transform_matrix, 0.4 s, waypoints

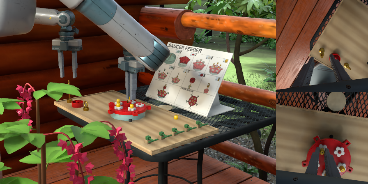R 602 -188 812, 0 0 -100, -38 -93 0, 16. L 571 131 876, 0 0 -100, 31 -95 0, 49. Camera -816 -1031 1292, 84 48 -27, 50 -87 0
right matrix: 0.926 -0.378 -0.004 0.602 -0.378 -0.926 0.003 -0.188 -0.005 -0.001 -1.000 0.812; gripper: 0.016
left matrix: 0.950 0.312 0.001 0.571 0.312 -0.950 -0.004 0.131 -0.001 0.004 -1.000 0.876; gripper: 0.049

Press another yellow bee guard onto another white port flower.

right matrix: 0.926 -0.377 -0.001 0.602 -0.377 -0.926 0.002 -0.189 -0.002 -0.002 -1.000 0.795; gripper: 0.000
left matrix: 0.950 0.312 0.001 0.571 0.312 -0.950 -0.004 0.132 -0.001 0.004 -1.000 0.876
